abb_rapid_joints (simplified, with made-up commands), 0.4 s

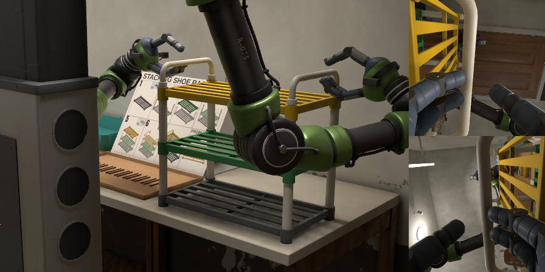R joints 28 13 85 138 -104 115, 497 -220 370, 1 100 5, 1 5 -100, 23, tips 0 -21 146, 12 19 147, -12 20 147. L joints 29 11 90 136 -102 115, 487 219 371, 6 -100 2, -1 2 100, 24, tips 0 21 145, 12 -20 147, -12 -20 146. Torso joints 652. Base. Camera -711 -920 541, 73 64 -22, 66 -75 1
T_ROB_R: MoveAbsJ [27.9,13.4,84.8,138.2,-104.2,115.0], v10, fine, tool0;
T_ROB_R: g_MoveTo 23.3;
T_ROB_R: Set_thumb [0.0,-20.8,145.5];
T_ROB_R: Set_index [11.5,19.4,146.6];
T_ROB_R: Set_middle [-11.5,19.8,146.5];
T_ROB_L: MoveAbsJ [29.2,10.6,89.7,136.4,-102.3,114.8], v10, fine, tool0;
T_ROB_L: g_MoveTo 23.6;
T_ROB_L: Set_thumb [0.0,20.8,145.5];
T_ROB_L: Set_index [11.5,-20.0,146.9];
T_ROB_L: Set_middle [-11.5,-19.9,146.3];
Set_torso [651.7];
Set_base [0.0,0.0,0.0];

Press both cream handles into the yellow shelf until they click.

T_ROB_R: MoveAbsJ [23.4,10.7,99.0,134.5,-89.3,115.8], v200, fine, tool0;
T_ROB_R: g_MoveTo 23.4;
T_ROB_R: Set_thumb [0.0,-21.1,145.6];
T_ROB_R: Set_middle [-11.5,20.0,146.5];
T_ROB_L: MoveAbsJ [24.5,7.1,104.4,132.7,-87.3,115.4], v200, fine, tool0;
T_ROB_L: g_MoveTo 23.2;
T_ROB_L: Set_thumb [0.0,20.5,145.2];
T_ROB_L: Set_index [11.5,-19.8,146.9];
T_ROB_L: Set_middle [-11.5,-19.7,146.2];
